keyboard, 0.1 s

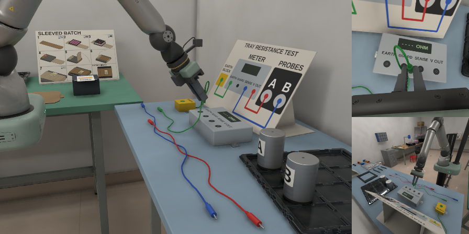R 83 270 1012, 55 83 14, 48 -17 -86, 11. Camera 1192, 0 32 95, 100 0 0

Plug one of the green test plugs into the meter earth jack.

> a1 f3 w13 i3 e2 l1 x11
